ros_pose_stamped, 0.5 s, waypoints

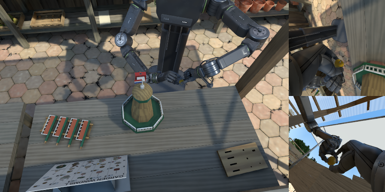R 505 94 278, 22 96 -14, -6 16 98, 24, tips 13 14 104, 13 65 106, 5 37 62, -8 34 56, -18 33 51. L 506 118 275, 34 -70 -63, 82 -10 56, 14, tips 12 -20 104, 13 -56 105, 5 -38 53, -8 -36 47, -18 -35 42. Base. Camera 1128 44 1123, -49 -12 -87, -25 97 1
right_pose: {position: {x: 0.5046, y: 0.0944, z: 0.2775}, orientation: {x: 0.049, y: 0.755, z: 0.645, w: 0.105}}
right_gripper: {position: 0.0237}
right_thumb: {thumb_x: 0.0127, thumb_y: 0.0143, thumb_z: 0.1043}
right_index: {index_x: 0.0128, index_y: 0.0647, index_z: 0.1056}
right_middle: {middle_x: 0.0052, middle_y: 0.0366, middle_z: 0.0624}
right_ring: {ring_x: -0.0083, ring_y: 0.0337, ring_z: 0.0559}
right_little: {little_x: -0.0179, little_y: 0.0325, little_z: 0.0505}
left_pose: {position: {x: 0.5057, y: 0.1176, z: 0.2754}, orientation: {x: 0.738, y: 0.518, z: -0.068, w: 0.427}}
left_gripper: {position: 0.0136}
left_thumb: {thumb_x: 0.0123, thumb_y: -0.0204, thumb_z: 0.1042}
left_index: {index_x: 0.0129, index_y: -0.0556, index_z: 0.1049}
left_middle: {middle_x: 0.0051, middle_y: -0.0377, middle_z: 0.0528}
left_ring: {ring_x: -0.0084, ring_y: -0.0359, ring_z: 0.0466}
left_little: {little_x: -0.0183, little_y: -0.0351, little_z: 0.0422}
base: {forward: 0.0000, left: 0.0000, turn_left: 0.000}

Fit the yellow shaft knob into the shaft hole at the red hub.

right_pose: {position: {x: 0.5083, y: 0.1099, z: 0.2750}, orientation: {x: 0.051, y: 0.755, z: 0.645, w: 0.106}}
right_gripper: {position: 0.0239}
right_thumb: {thumb_x: 0.0125, thumb_y: 0.0139, thumb_z: 0.1042}
right_index: {index_x: 0.0122, index_y: 0.0646, index_z: 0.1048}
right_middle: {middle_x: 0.0052, middle_y: 0.0366, middle_z: 0.0617}
right_ring: {ring_x: -0.0083, ring_y: 0.0337, ring_z: 0.0560}
right_little: {little_x: -0.0176, little_y: 0.0326, little_z: 0.0506}
left_pose: {position: {x: 0.5056, y: 0.1175, z: 0.2755}, orientation: {x: 0.738, y: 0.518, z: -0.068, w: 0.427}}
left_gripper: {position: 0.0000}
left_thumb: {thumb_x: 0.0137, thumb_y: -0.0335, thumb_z: 0.1011}
left_index: {index_x: 0.0147, index_y: -0.0429, index_z: 0.1012}
